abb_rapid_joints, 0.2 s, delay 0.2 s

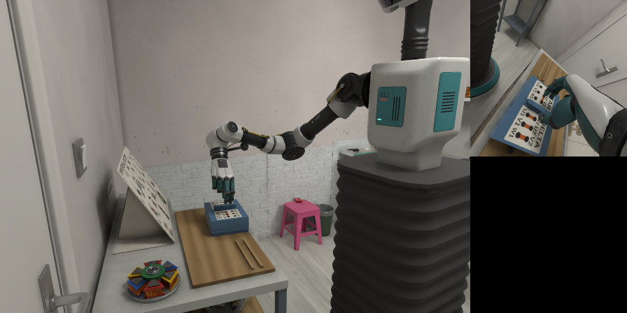R joints 15 45 99 81 -92 -66, 431 -349 114, 7 1 -100, 21 98 2, 40, tips 15 19 124, 24 74 125, 7 74 125, -10 41 62, -22 40 56. Torso joints 442. Base. Camera 832 555 493, -43 -88 -23, -90 44 -3
MoveAbsJ [14.7,44.8,98.6,81.4,-92.5,-65.7], vmax, fine, tool0;
g_MoveTo 40.4;
Set_thumb [15.0,18.8,124.5];
Set_index [23.9,74.1,125.4];
Set_middle [6.9,74.3,125.2];
Set_ring [-9.9,40.5,61.8];
Set_little [-21.6,39.7,56.4];
Set_torso [441.8];
Set_base [0.0,0.0,0.0];

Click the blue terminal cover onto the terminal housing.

MoveAbsJ [-9.8,58.6,131.4,66.4,-62.0,-52.5], vmax, fine, tool0;
g_MoveTo 96.0;
Set_thumb [15.4,-11.2,123.5];
Set_index [23.9,103.4,125.5];
Set_middle [6.7,105.9,125.3];
Set_ring [-9.8,40.5,65.1];
Set_little [-21.5,39.7,58.2];
Set_base [-0.1,0.2,0.0];
